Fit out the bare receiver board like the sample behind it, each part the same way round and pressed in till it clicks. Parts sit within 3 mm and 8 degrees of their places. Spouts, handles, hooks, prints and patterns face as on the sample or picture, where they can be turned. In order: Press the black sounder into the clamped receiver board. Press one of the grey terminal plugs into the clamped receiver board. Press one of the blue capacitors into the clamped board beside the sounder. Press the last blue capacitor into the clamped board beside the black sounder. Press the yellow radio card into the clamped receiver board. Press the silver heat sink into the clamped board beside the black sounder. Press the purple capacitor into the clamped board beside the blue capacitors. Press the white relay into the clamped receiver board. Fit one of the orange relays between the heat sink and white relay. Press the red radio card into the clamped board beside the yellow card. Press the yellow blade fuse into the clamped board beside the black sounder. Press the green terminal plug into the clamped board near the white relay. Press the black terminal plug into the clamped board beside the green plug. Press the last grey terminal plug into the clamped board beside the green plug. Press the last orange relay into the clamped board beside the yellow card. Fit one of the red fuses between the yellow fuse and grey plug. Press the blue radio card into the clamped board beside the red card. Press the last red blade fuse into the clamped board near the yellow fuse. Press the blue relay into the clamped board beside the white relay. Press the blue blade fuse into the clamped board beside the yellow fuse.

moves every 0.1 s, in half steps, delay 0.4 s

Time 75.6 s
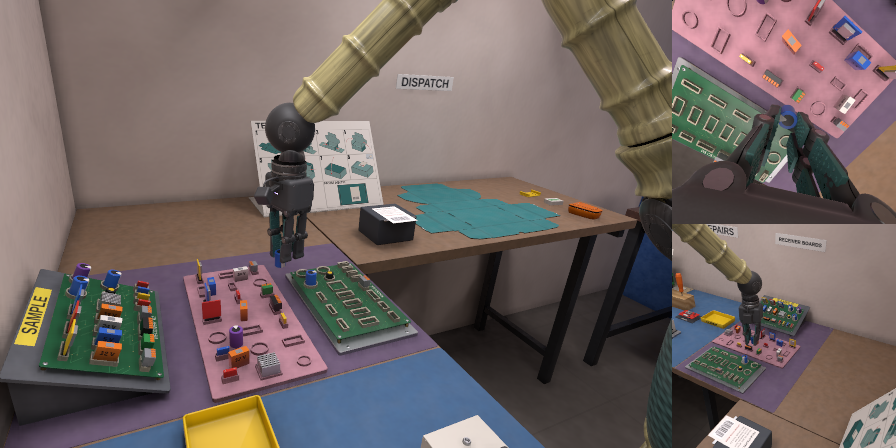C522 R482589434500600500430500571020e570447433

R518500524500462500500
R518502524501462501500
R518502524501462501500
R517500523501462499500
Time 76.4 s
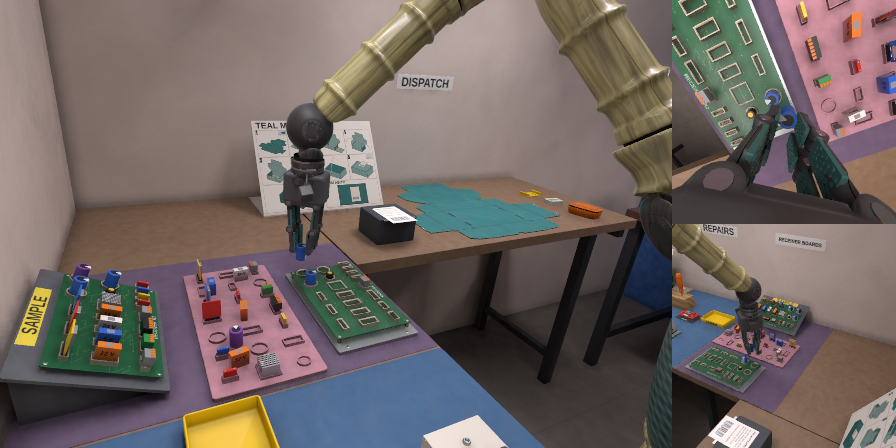C522 R490589445500600500402500521020e580450453

R517512523500462500500
R517518523501464499500
R517522523501466499500
R514524520500470500500
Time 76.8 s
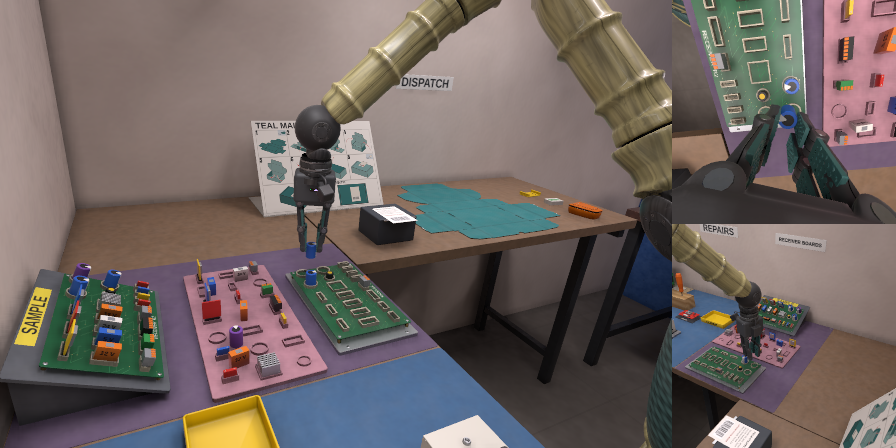C522 R494591450500600500400500492020e585454463

R511522514500478500500
R507520507500486500500
R504512501
R501502499501498501500
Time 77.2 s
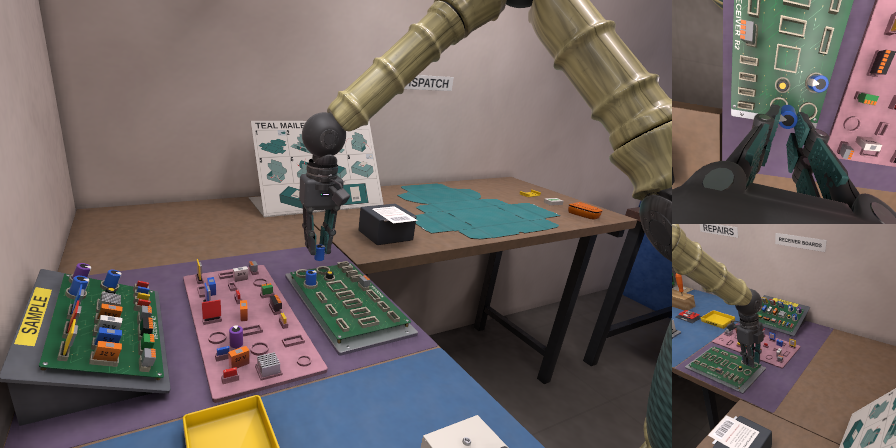C522 R497595455500600500406500466020e587459471

hold
R500498500500500500500
R500500500
R499504499500498500500
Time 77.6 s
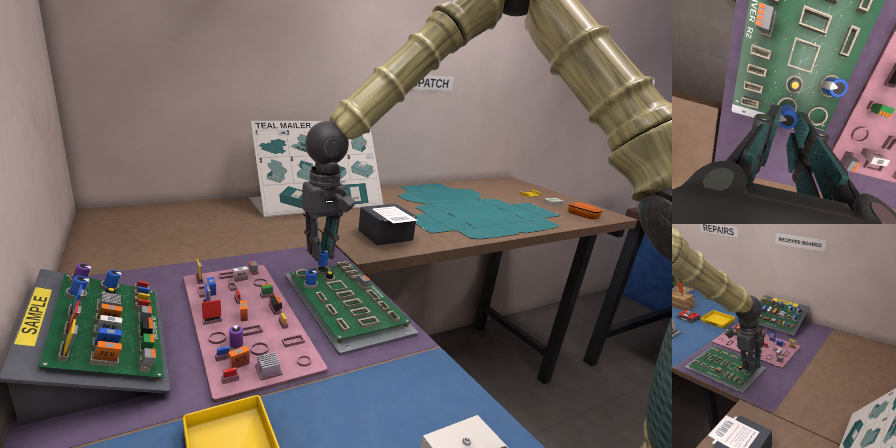C522 R498598456500600500408500460020e587460473

R500506497500496500500
R500508497
R500510497
R500510500
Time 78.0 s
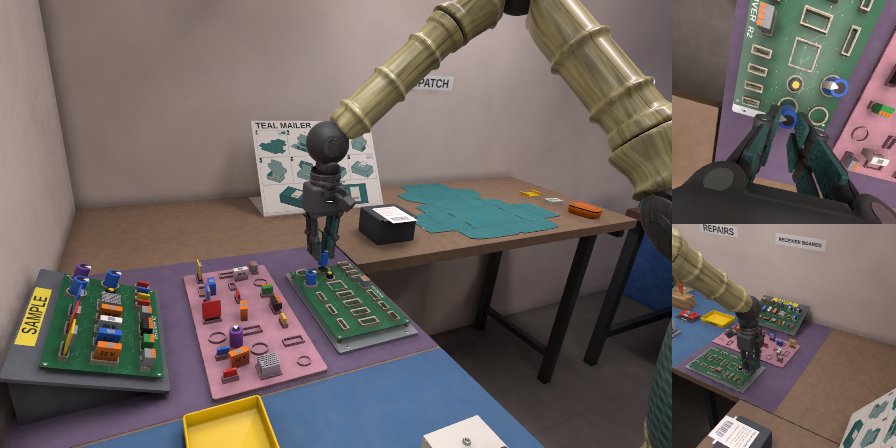C522 R498599457500600500409500460020e587460473

R500510500
R501510499
R501512499
R501518499
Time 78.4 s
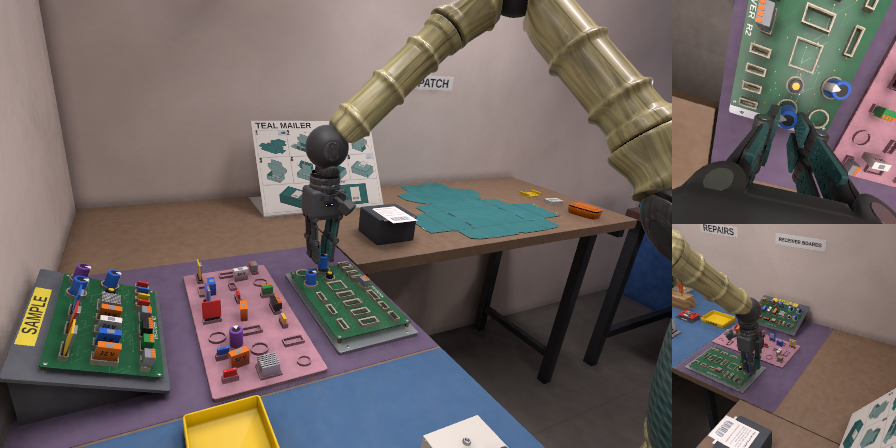C522 R498601456500600500409500459020e586461473

R500522500
R500528500
R500530500
R497532503
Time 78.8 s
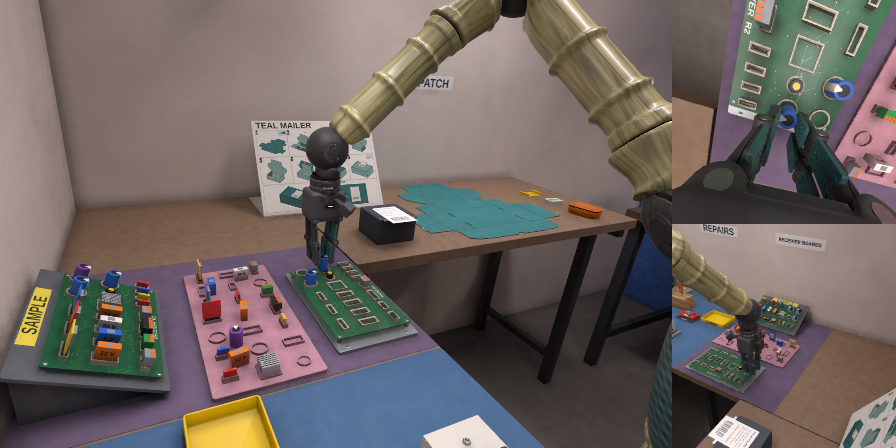C522 R498601456500600500409500458020e585462474

R496536504
R494538506
R494542506
R496502504501500501500
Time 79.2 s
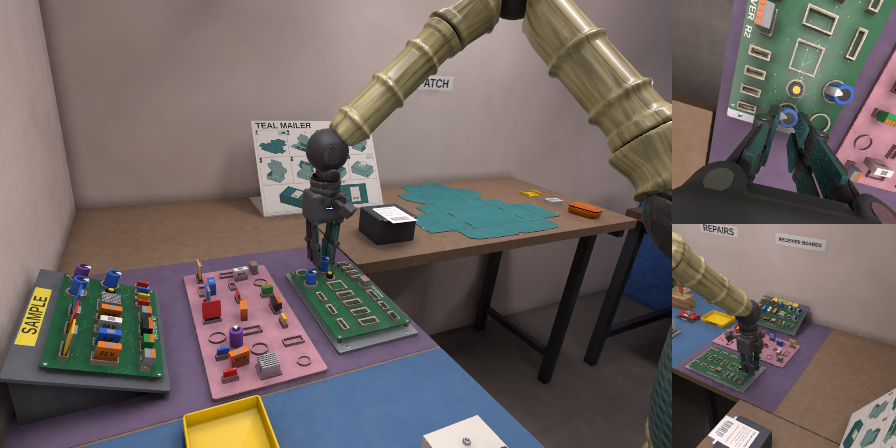C522 R499602455500600499409500458020e585463474

hold
hold
R497502500503502500500
hold
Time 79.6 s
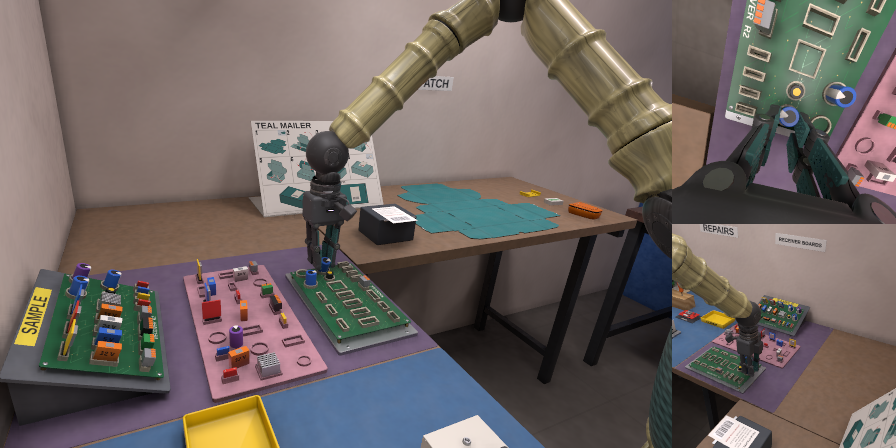C522 R499603456501600498409500458020e585464475

hold
R499504501503502503500
R499506501
R497510503
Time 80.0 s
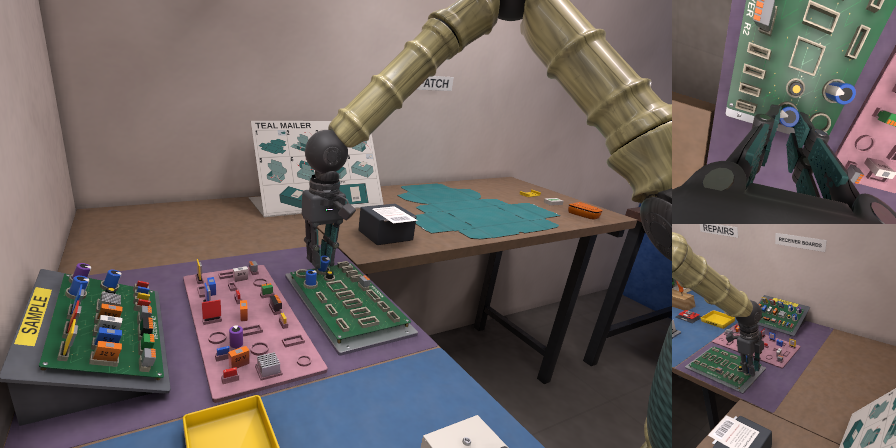C522 R498603456501600499409501458020e585463474

R497516503
R497520503
R497524503
R497528503
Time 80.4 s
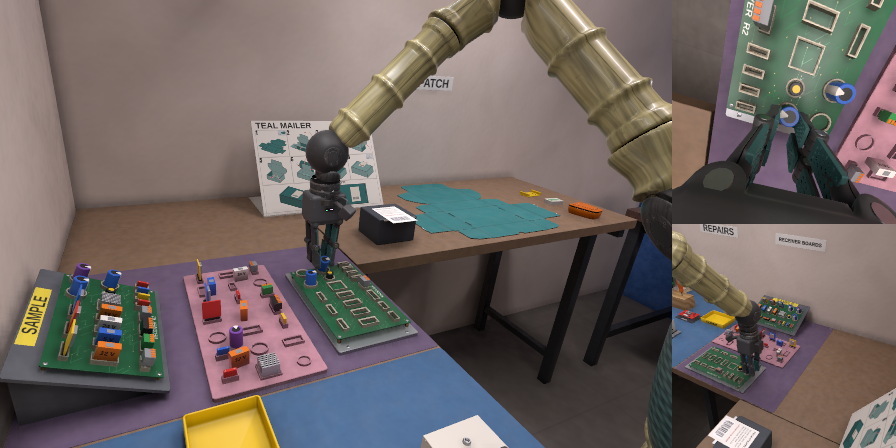C522 R498603456500600500409500458020e584462473

R497532503
hold
R497534503
hold
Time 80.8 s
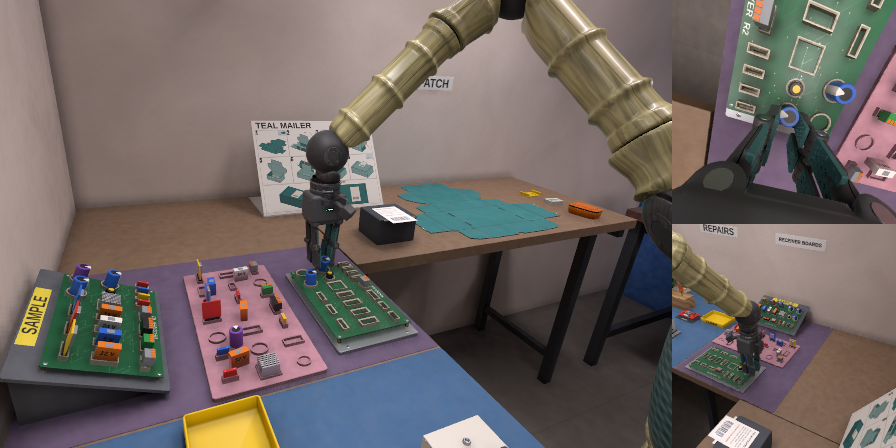C522 R499603456500600499409499458020e584463474

R497528506
R494516506
R494506506
R494498506
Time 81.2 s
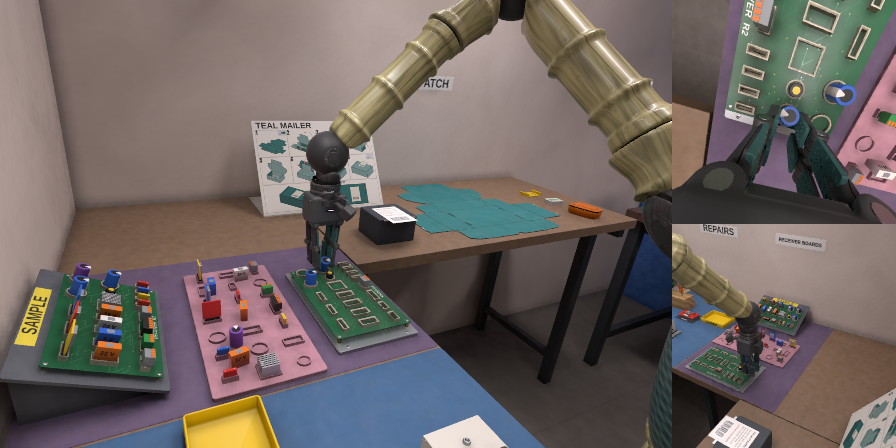C522 R499604455500600499409500458020e584463474

R496494504
R496494501
R499496499
hold
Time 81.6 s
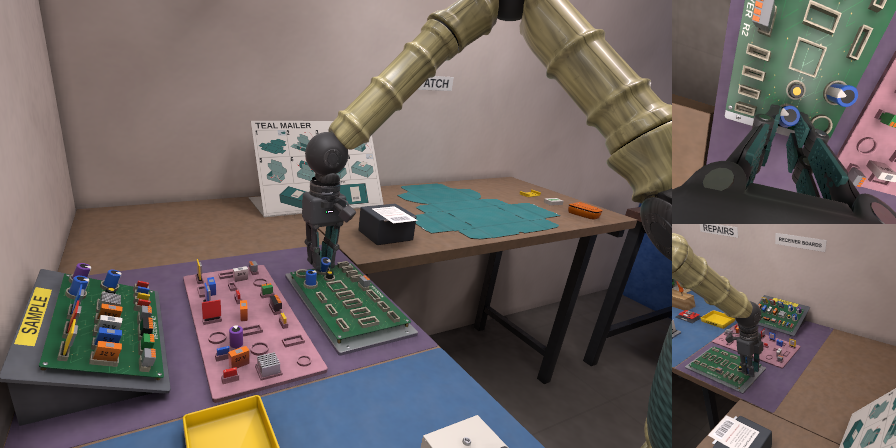C522 R499603456501600499409500458020e584463473

hold
R501500499496500499500
R501500499490500496500
R501500499483500491500
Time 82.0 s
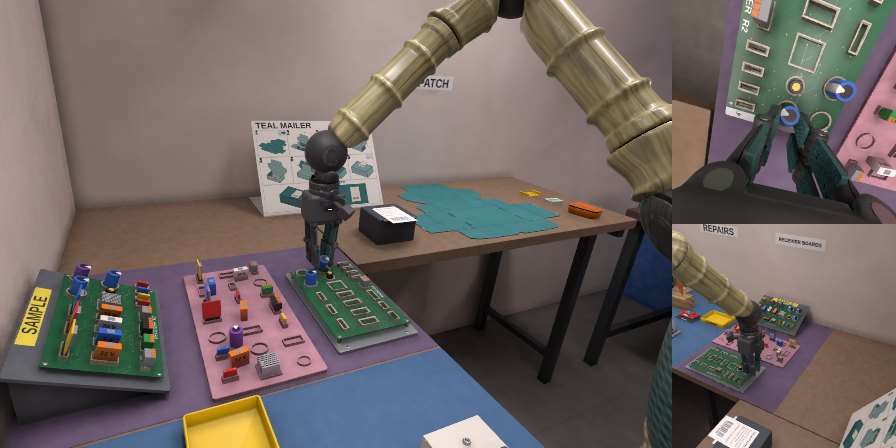C522 R498603456500600500409500459020e584462473

R501502499477500491500
R501502499476500490500
R504500499476500490500
R501498496482500493500
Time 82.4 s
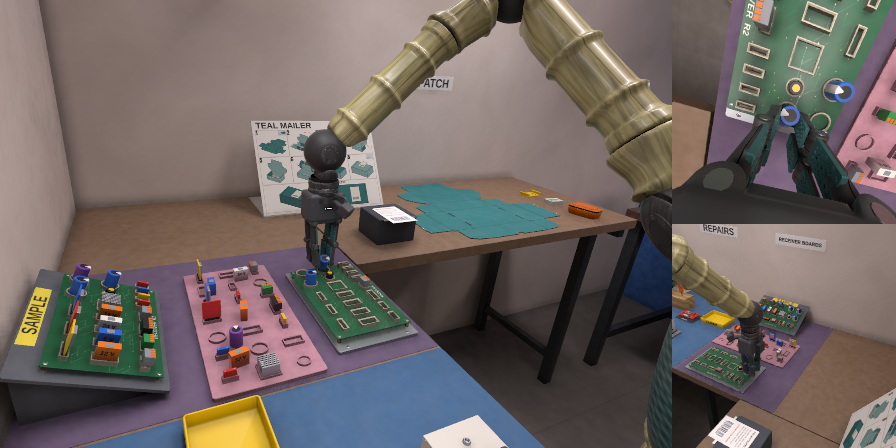C522 R498603456503600493409500459020e586466478

R501500499489500494500
hold
hold
hold
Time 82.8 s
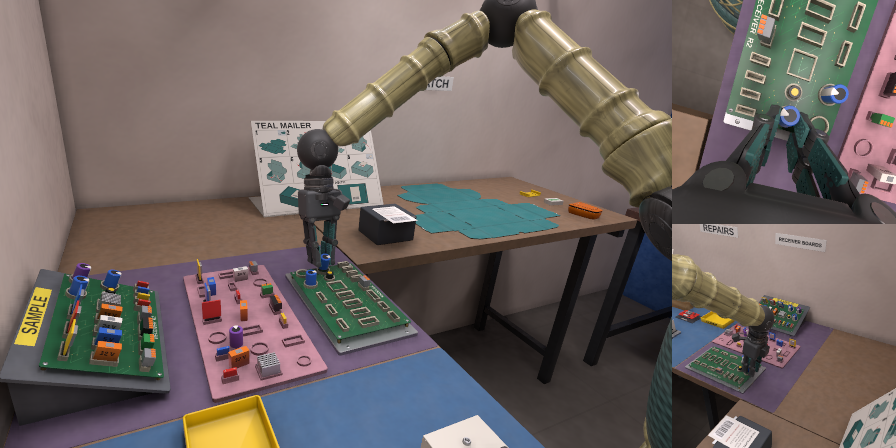C522 R499603456510597477409499459020e589476489

hold
R500502497
R500506497
R500506497
R499506499
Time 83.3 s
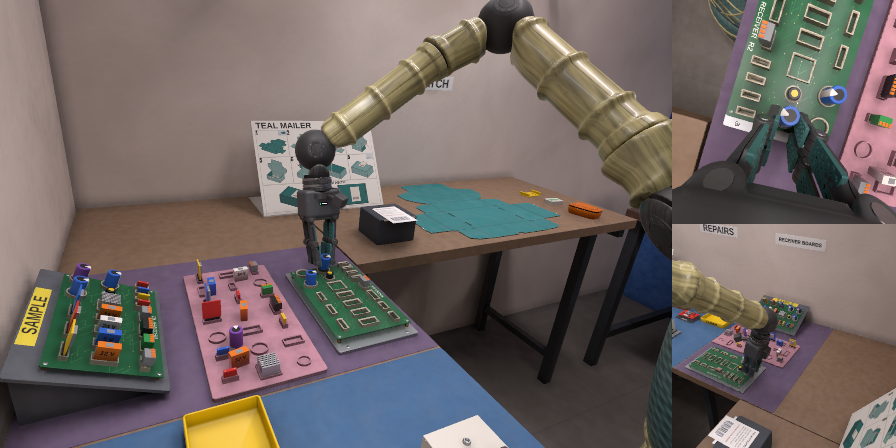C522 R499603456511596475409500459020e589477489

R500506500
R500504500
R501498499
hold
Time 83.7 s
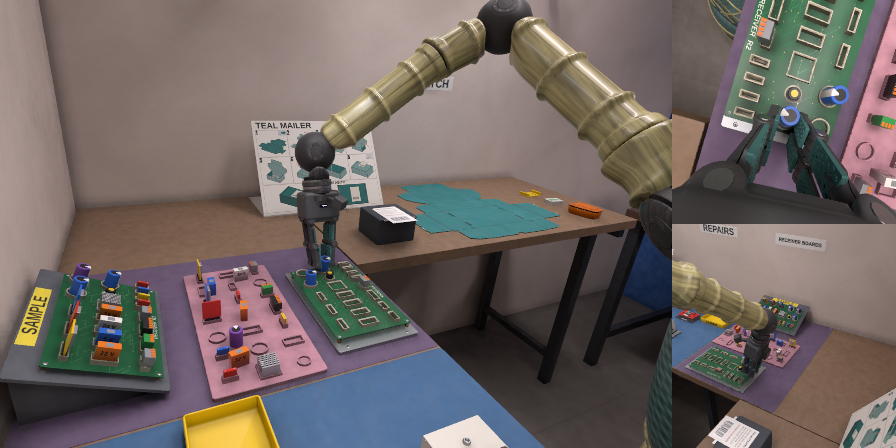C522 R499604455511596475409500459020e588478489

hold
hold
hold
hold
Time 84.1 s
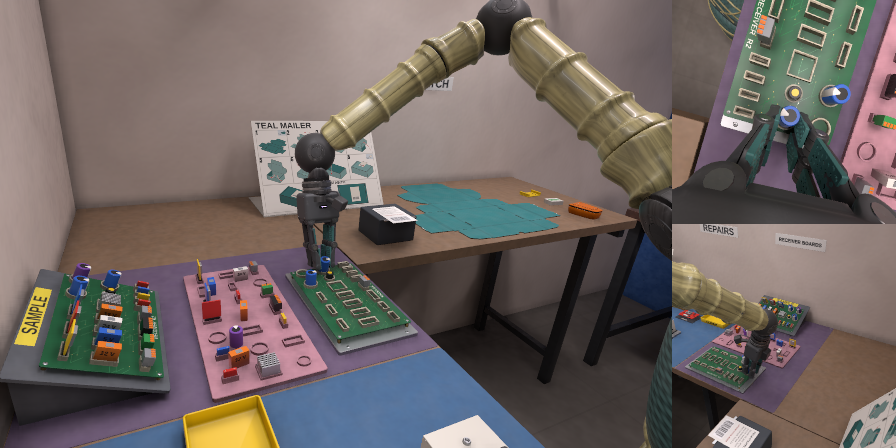C522 R499604456511596475409500459020e588478489

R499498499500500500510
R499498499500500500509
hold
R501500499
hold
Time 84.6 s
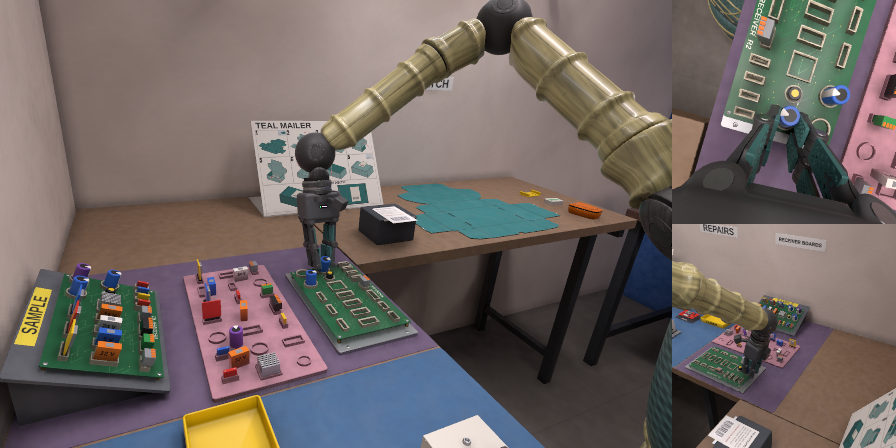C522 R499604456511596475409500459023e588478489

hold
R501498499501500501500
R501496496506498503500
R504494493511498506500
R506492489520500509500
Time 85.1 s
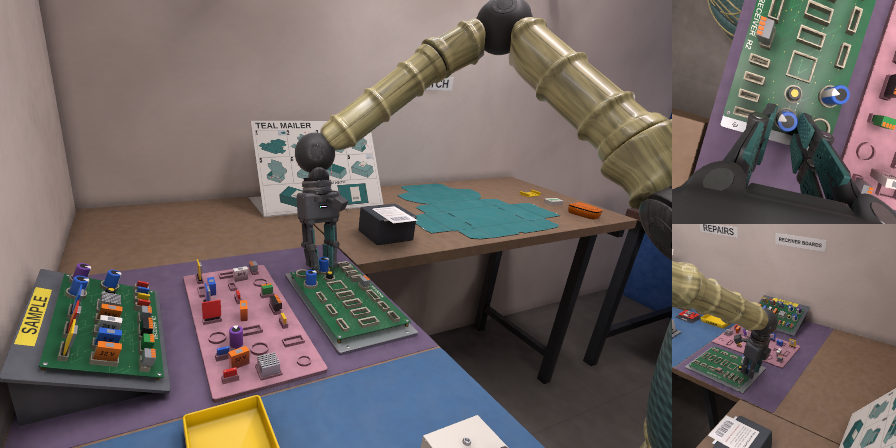C522 R499604455511596475409500459029e588478489

R504490487524502510500
R504490487524500510500
R504492487520500509500
R504496493515500507500
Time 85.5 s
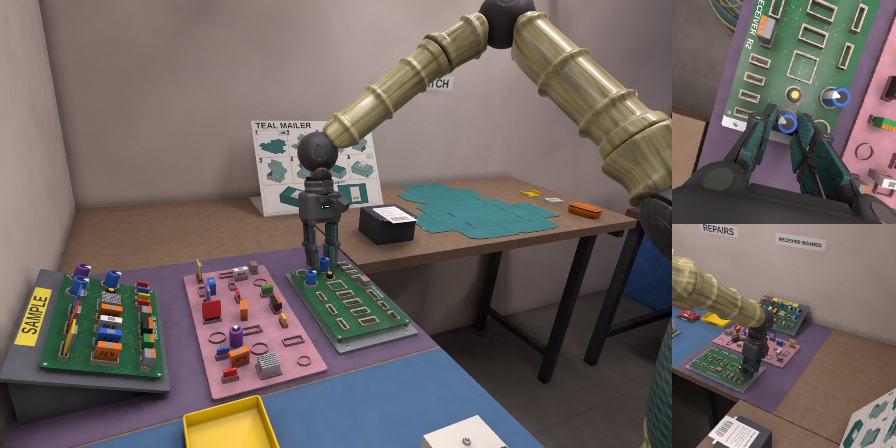C522 R499604455507598483409500458029e588472485

R501496496
hold
R500498500501500501500
hold
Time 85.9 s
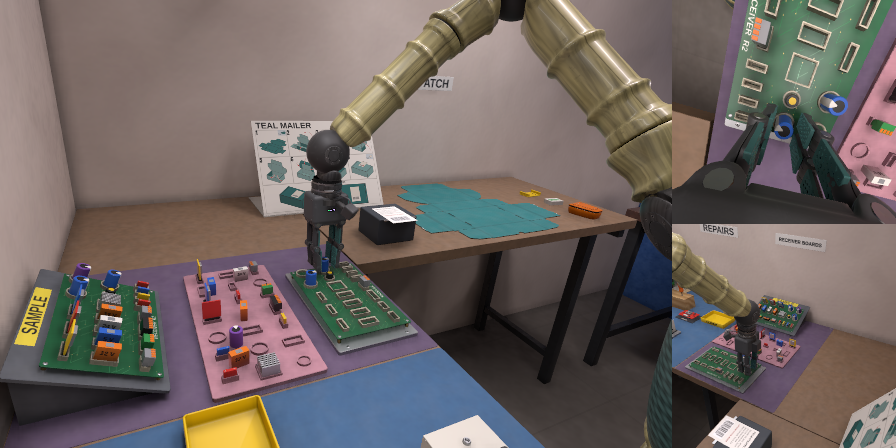C522 R500602452500600499409500458029e585461472

hold
R499498499501514499500
R500500500501526499500
R500500500500524500500
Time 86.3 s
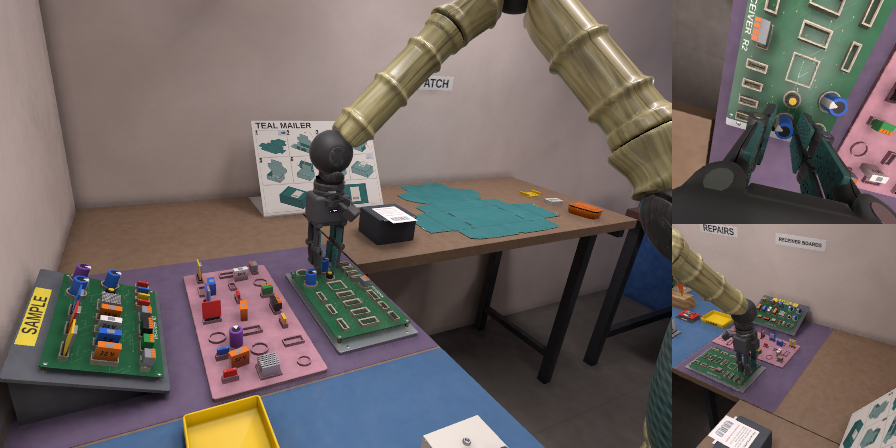C522 R500602452500600500409499458029e585460471

R501498499500516500500
R500498500500508500500
hold
hold
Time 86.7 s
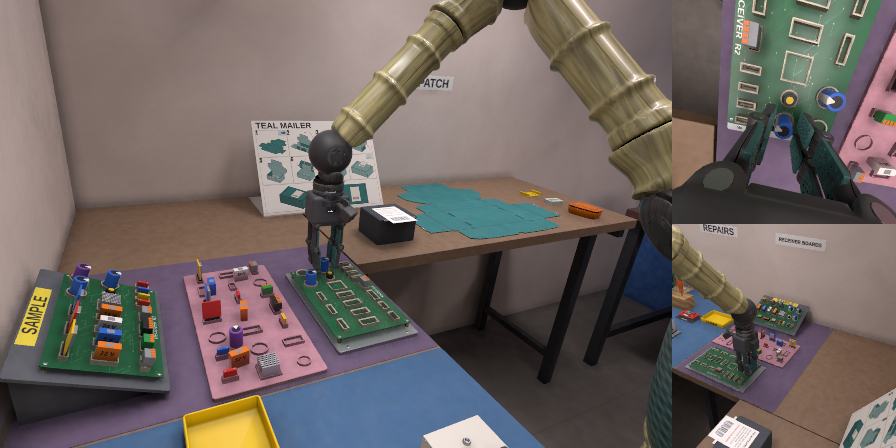C522 R500602452500600500404500471029e584458468

hold
R501498499
hold
hold
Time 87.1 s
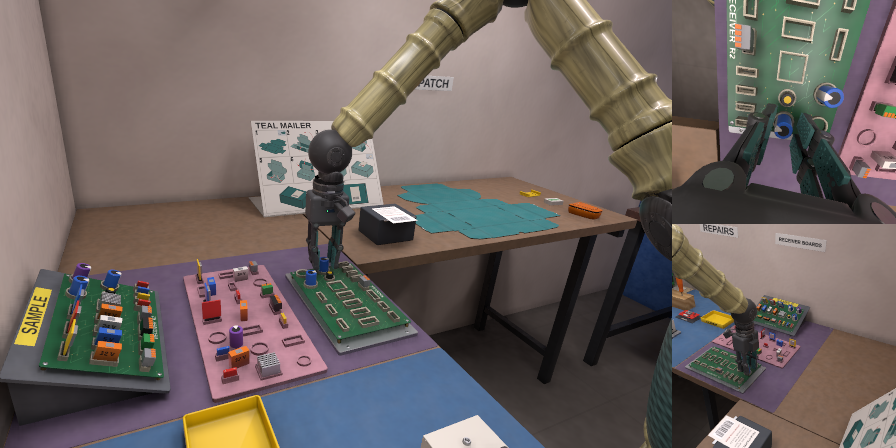C522 R500602452500600500403500474029e583458467

R501498499
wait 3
R500500497500502500471
hold
R500498500500500500500
hold
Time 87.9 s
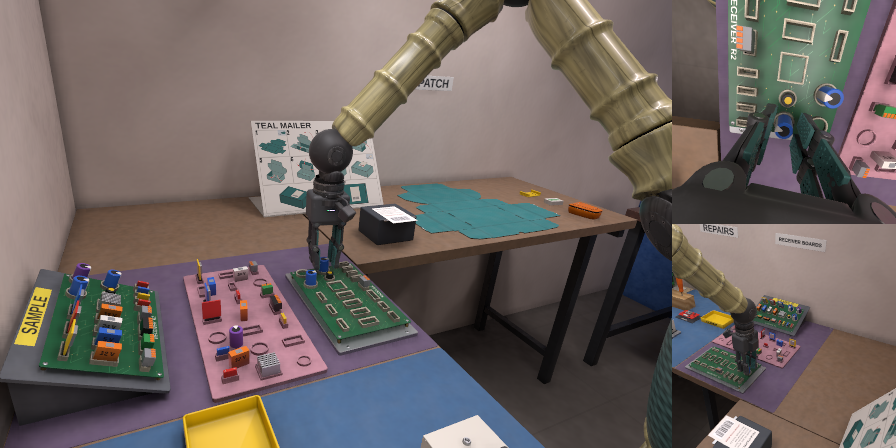C522 R500601452500600500403500474029e584457467

R500500500500498500500
R500500500500494500500
R501500499500486500500
R501498499500476500500
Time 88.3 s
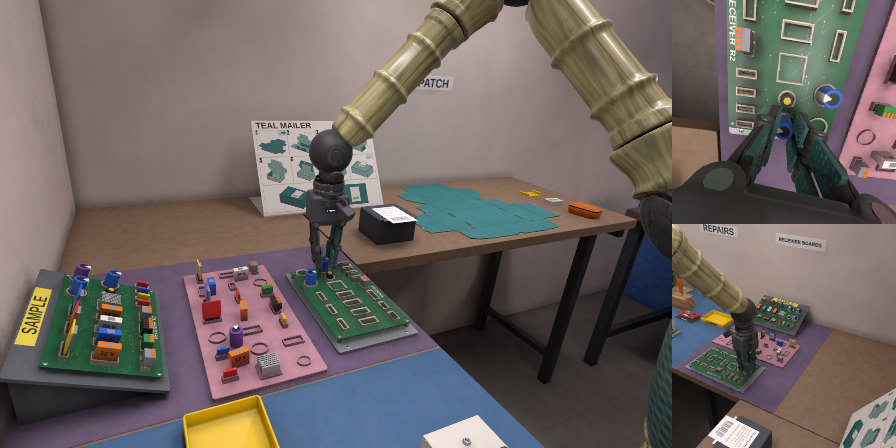C522 R500601452500600500403500475018e584457467

R501498499500470500500
R500498500500472500500
R500500500500482500500
hold
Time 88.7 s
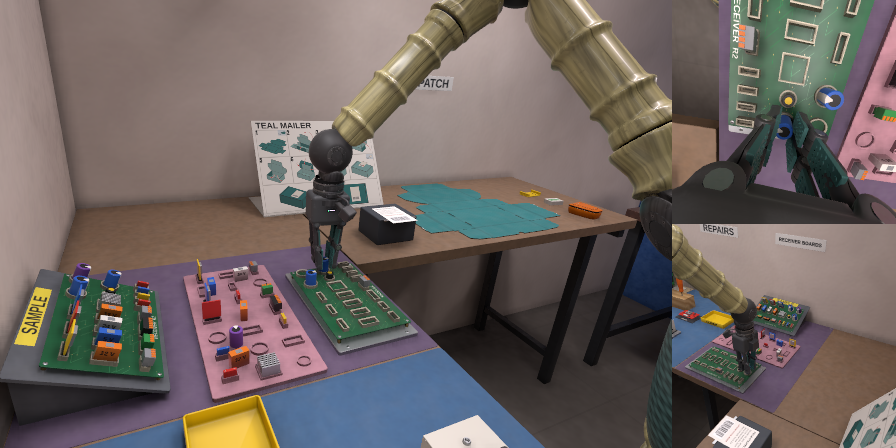C522 R500602452500600500405500467018e584459469

hold
hold
R501498499
hold
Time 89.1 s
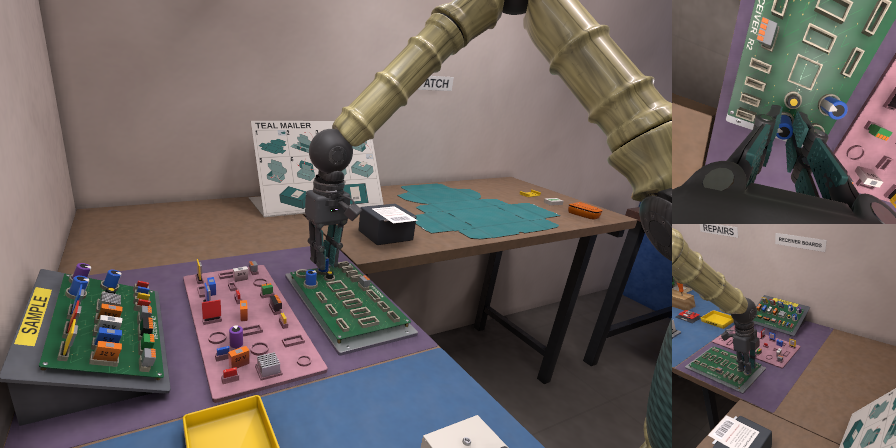C522 R500601452500600500412500452018e586460472

R501498499500504500500
R500502497
R500506497
R500510500
R500514500
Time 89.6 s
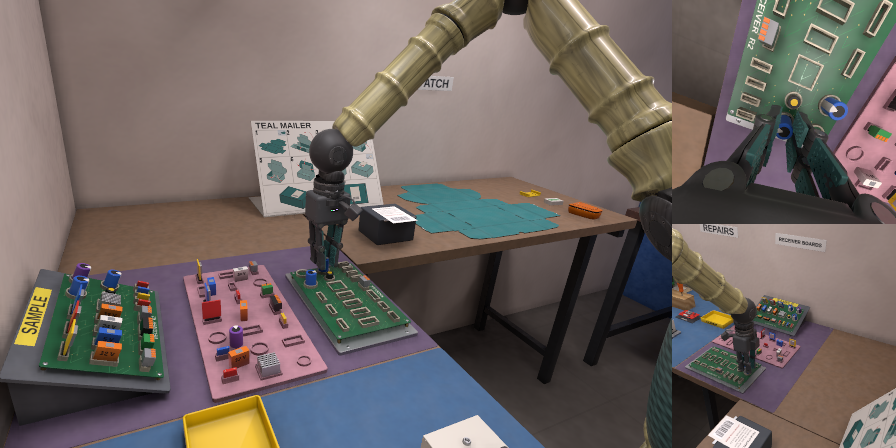C522 R500601452500600500412500453018e586460472

R500518500
R500524500
R500528500
R501532499
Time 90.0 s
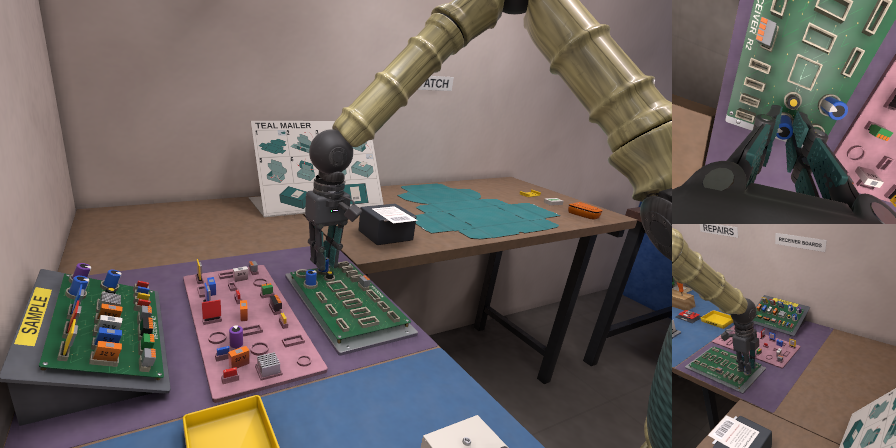C522 R500602452500600500411500454018e585460471

R501536499
R501540499
R499502499499500499500
R499500499
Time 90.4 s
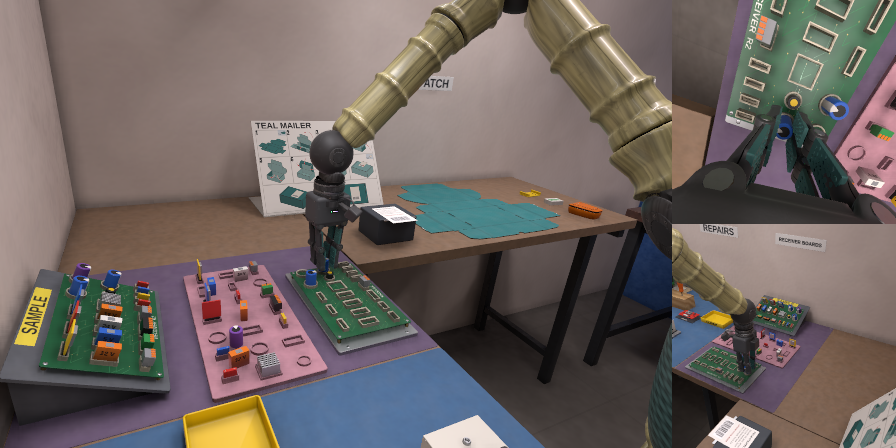C522 R500602452500600501411500454018e584460471

R499500499
hold
hold
hold
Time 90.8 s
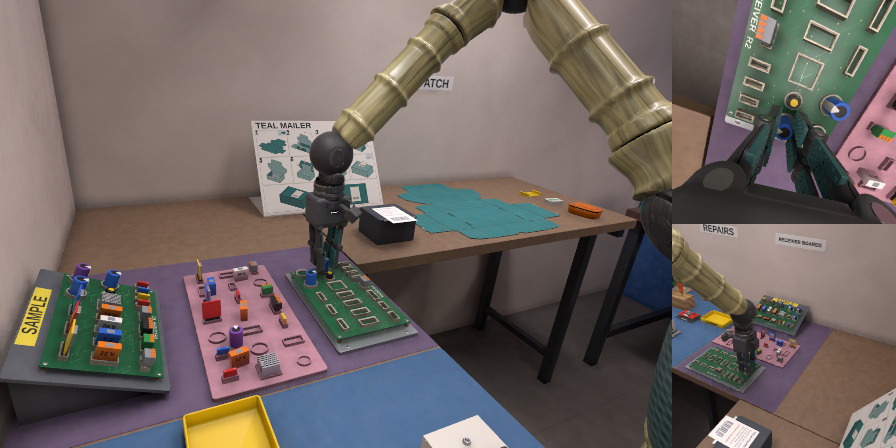C522 R500602452500600500411500454018e585460471

R500500500500500500500
hold
hold
hold
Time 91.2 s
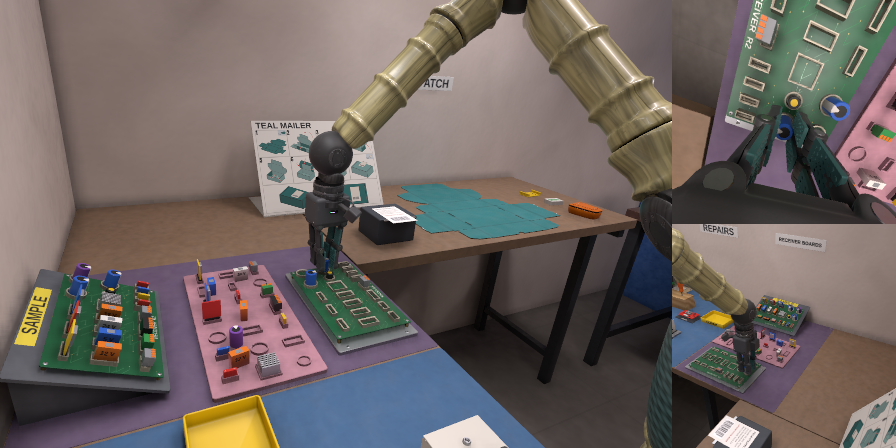C522 R500602452500600500411500454018e584460471

R500500500500500500510
R500500500500500500508
hold
hold
R500494497
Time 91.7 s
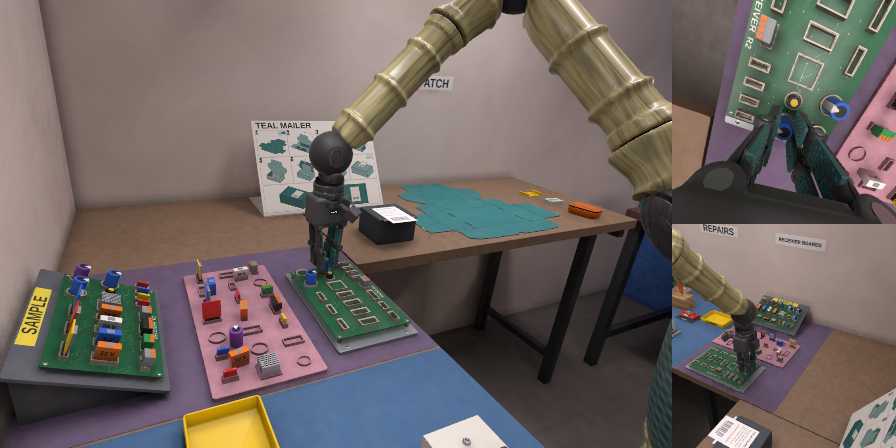C522 R500602452500600500411500453018e585460471

R500482497
R500474497
R501474499
R492478497500502500500
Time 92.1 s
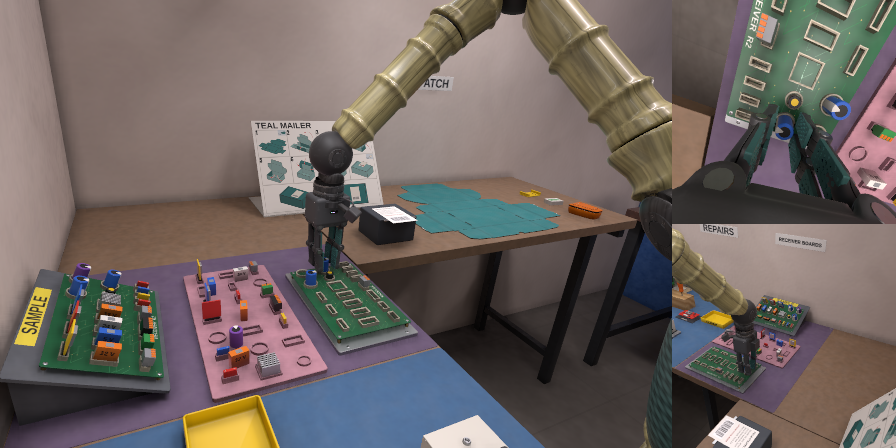C522 R500602452500600500411500454026e585460471

R472484494
R448490490
R420494486500502500500
R401496485500504500500
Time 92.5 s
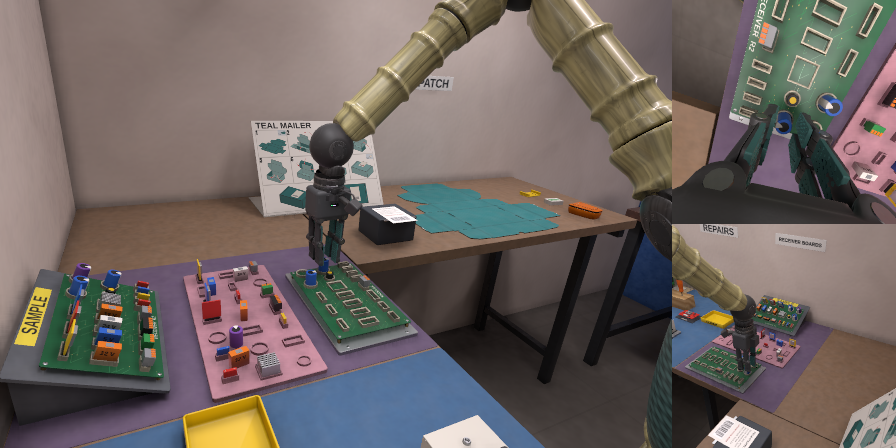C522 R500598452500600500411500454026e587458471

R396496482
R393496482499504501500
R393498482
R393500482501504501500
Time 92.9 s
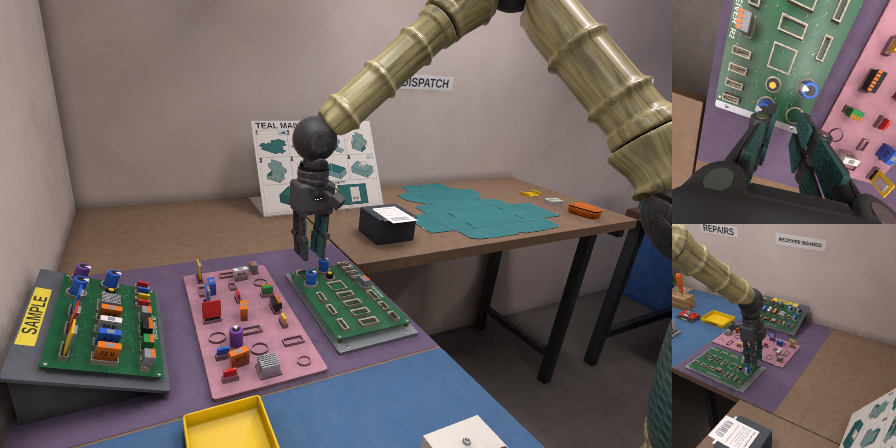C522 R487595450500600500411500455026e577462467

R393500482501504501500
R396498482
R404498485500504503500
R418500488
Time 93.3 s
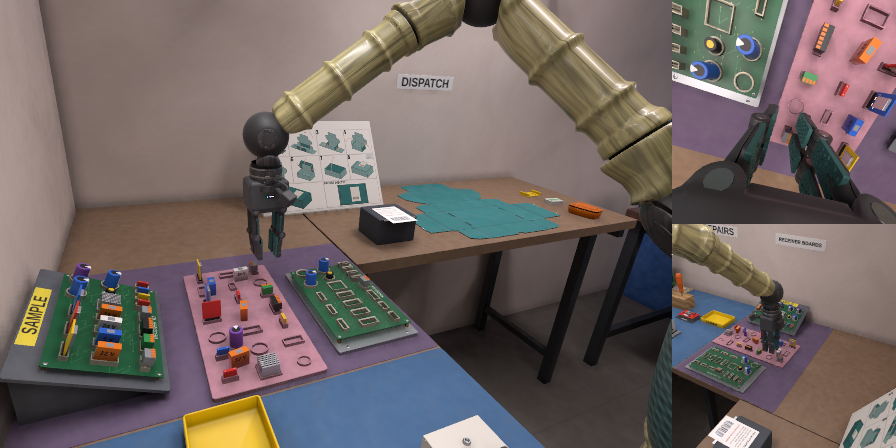C522 R464595446501600500410501457026e560471460

R444500491
R468500495
R487498498
hold
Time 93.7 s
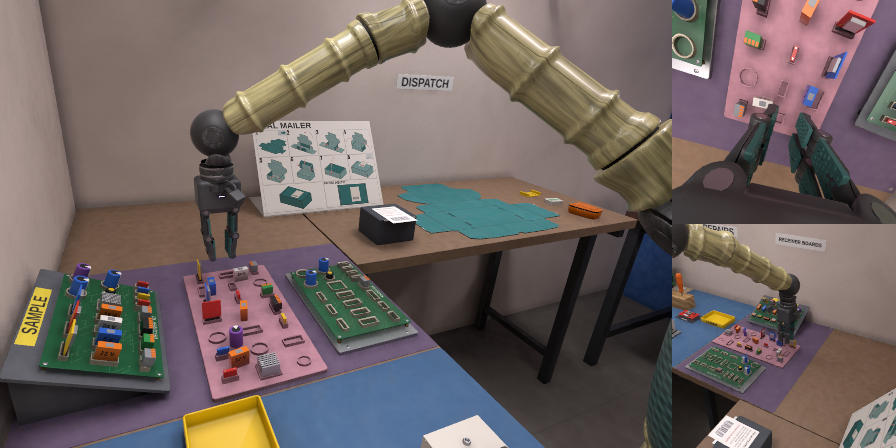C522 R442595443501600500408501460026e546481451

hold
R501512499
R503526500
R503536500
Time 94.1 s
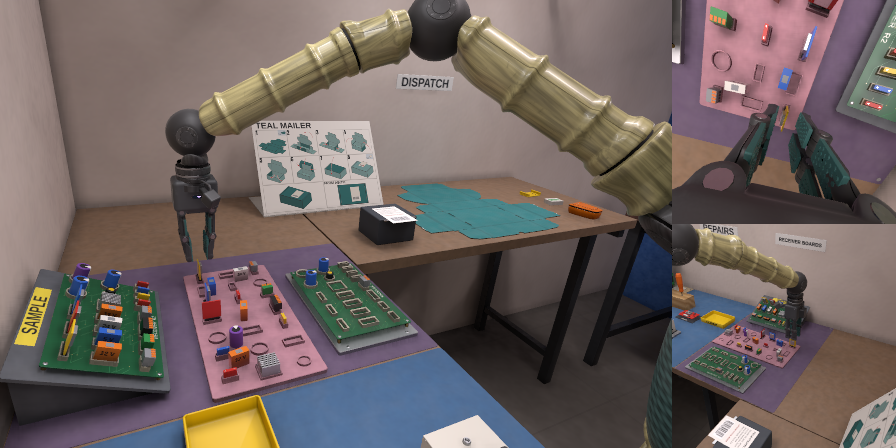C522 R435595442500600500408500460026e544484450

R501536499
R501528499
R499518499
hold
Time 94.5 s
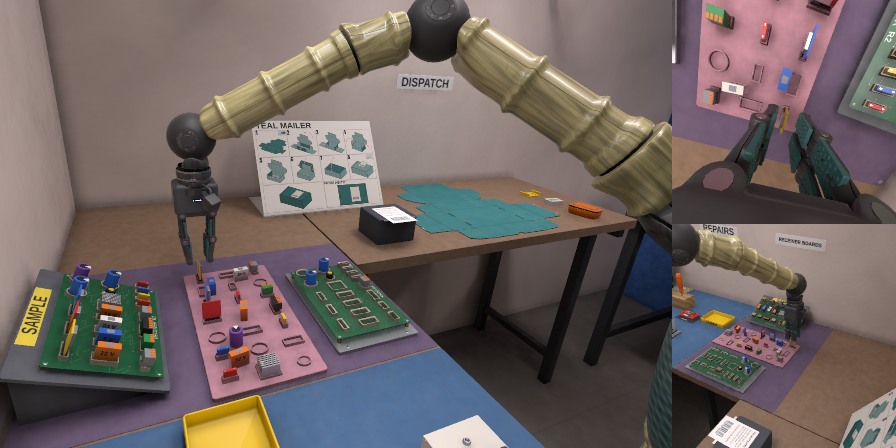C522 R436599442500600500408500460026e543485450

hold
hold
R501500499500500500474
hold
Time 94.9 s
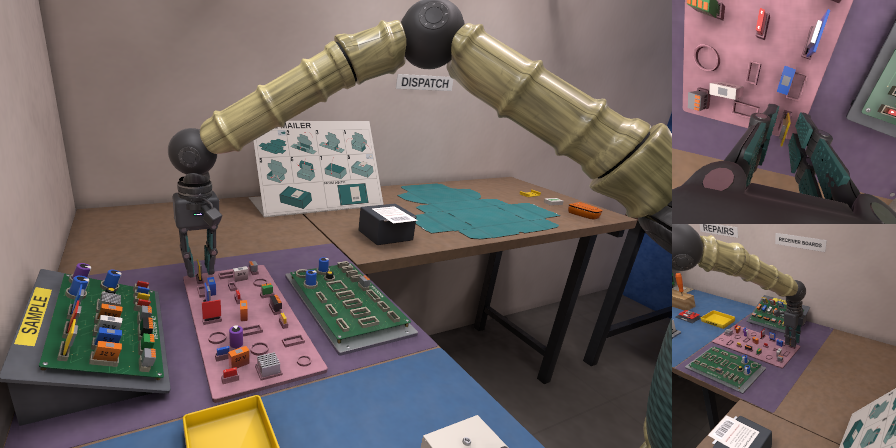C522 R436604442500600500408500460026e541488450

hold
hold
hold
hold
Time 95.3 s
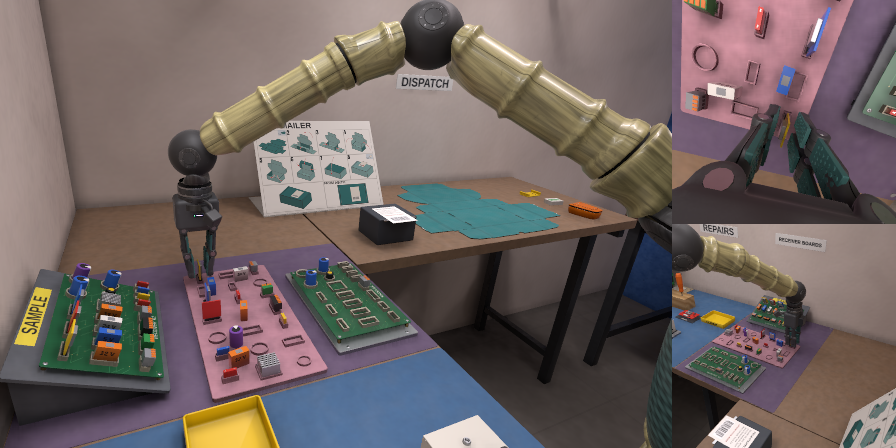C522 R436605442500600500408500460006e541488450

R501492499
R501480499
R504464499e511486506
R507452496e517478506
R526456486e524466504
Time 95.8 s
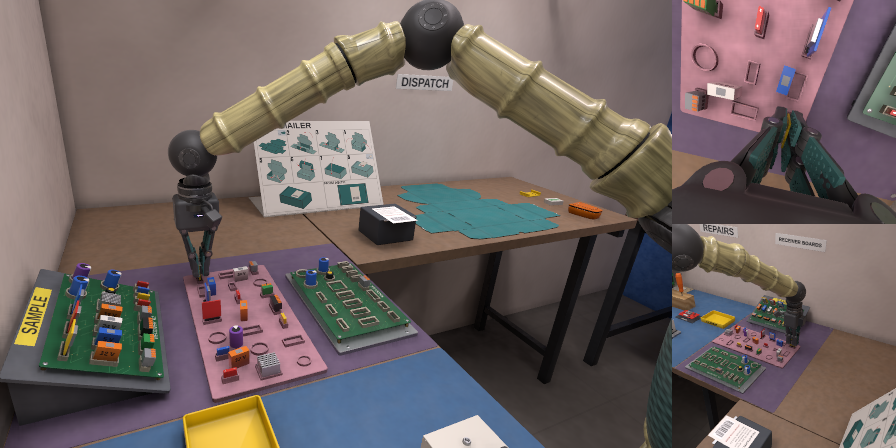C522 R436605442500600500408500460006e541487450

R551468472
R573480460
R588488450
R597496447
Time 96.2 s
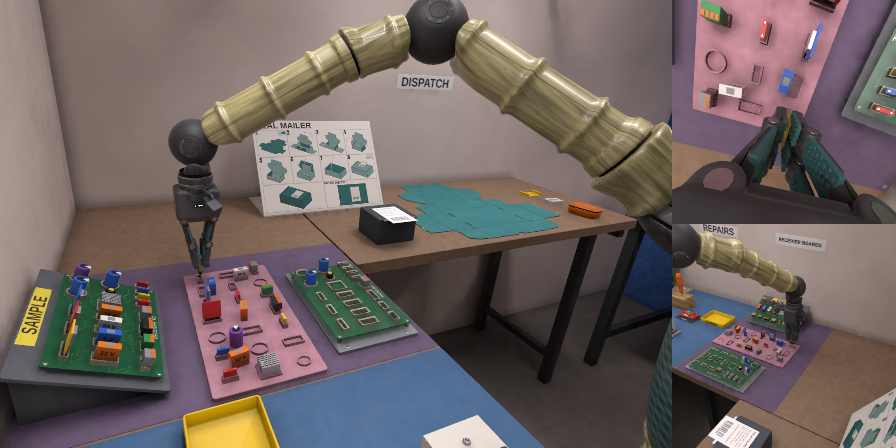C522 R438596441500600500408500460006e545482451

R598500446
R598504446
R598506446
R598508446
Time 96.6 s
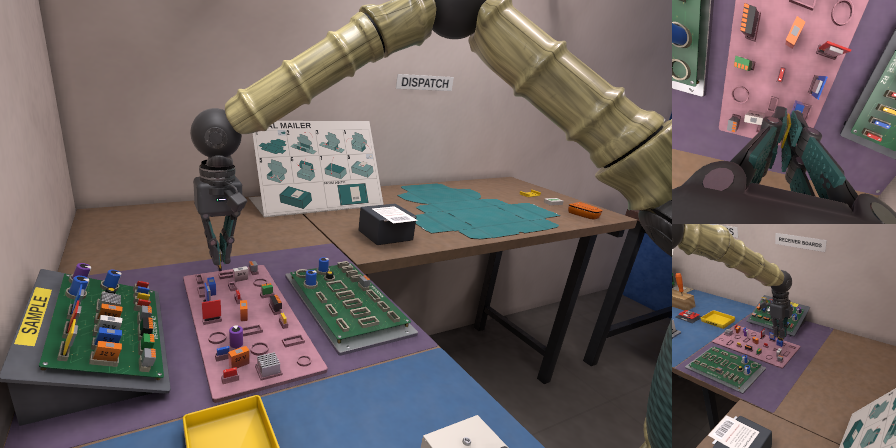C522 R454593433499600500408499460007e556469451

R598508446
R598508446
R598508446
R592510449
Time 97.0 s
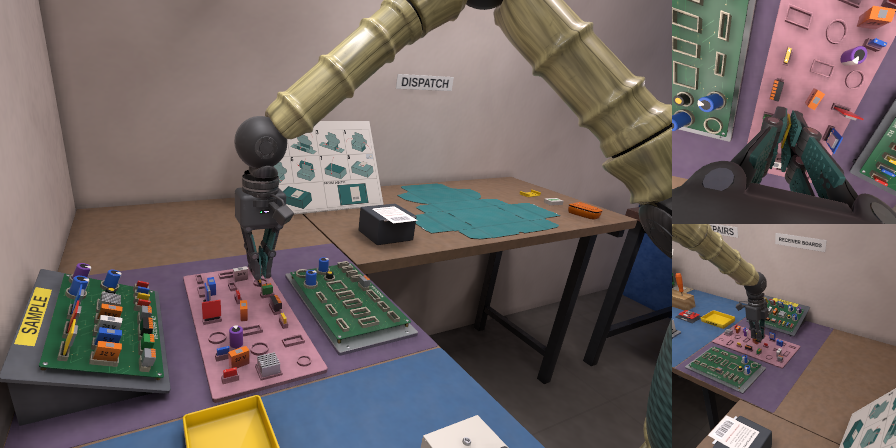C522 R475594421499600500408499460006e565458447

R585508453
R568508461
R547506474
R524504485
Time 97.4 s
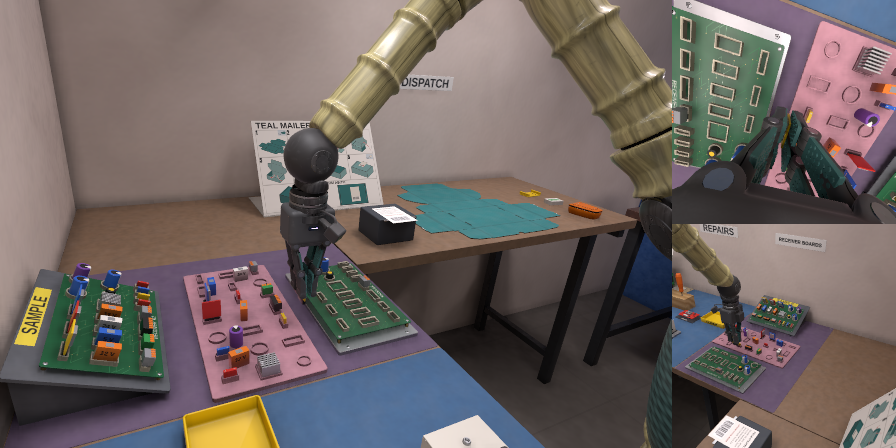C522 R496596410499600500408499460006e573448441

R509502494
hold
hold
hold
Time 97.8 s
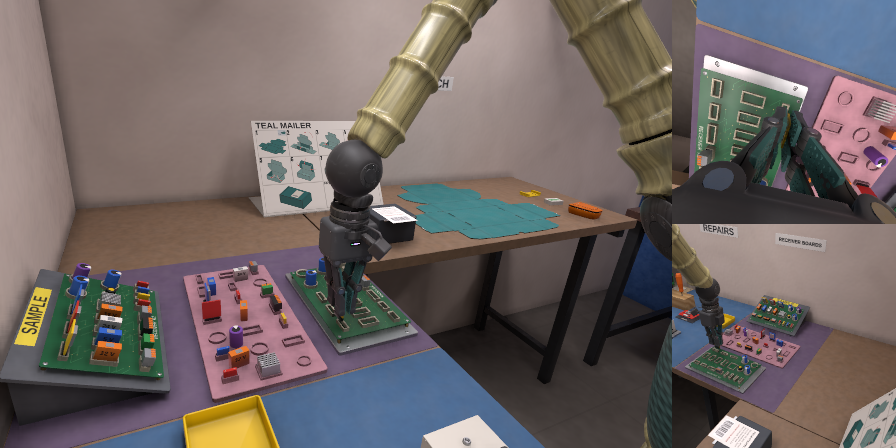C522 R509598402500600500408500460006e575444436

hold
hold
R499500499
hold
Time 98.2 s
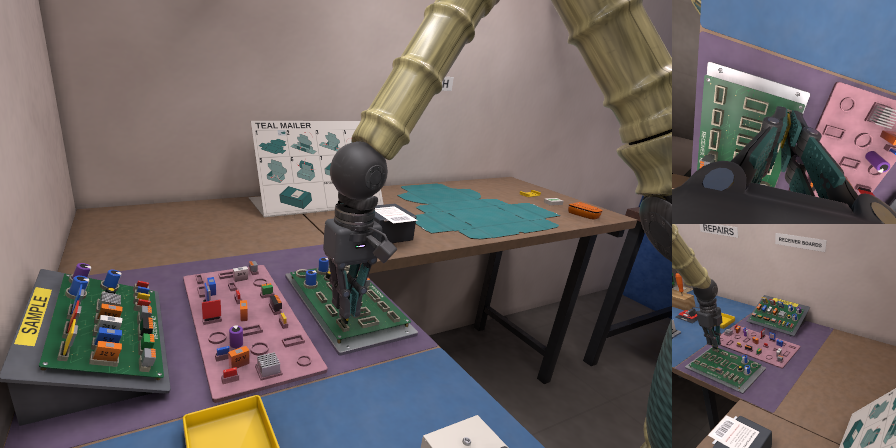C522 R510598402500600500408500460006e575444436

R500500500
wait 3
R499502499
R499506499
R500508500
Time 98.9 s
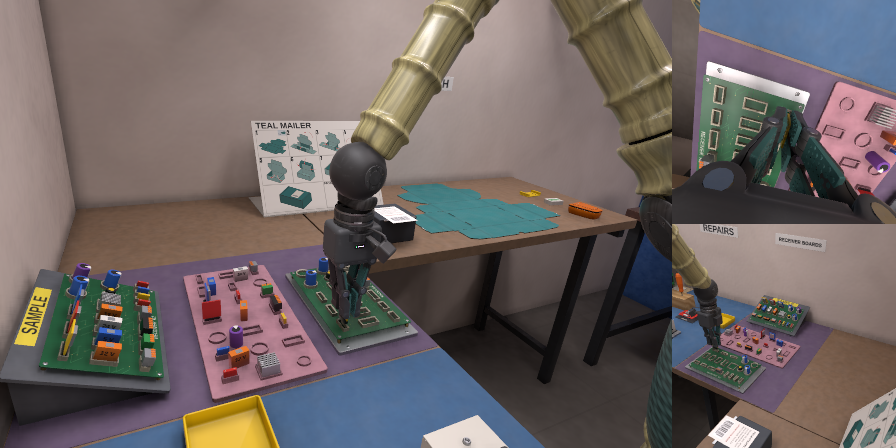C522 R509598402500600500408500460006e575444436

R500510500
R501510499
R500512500
R500514500
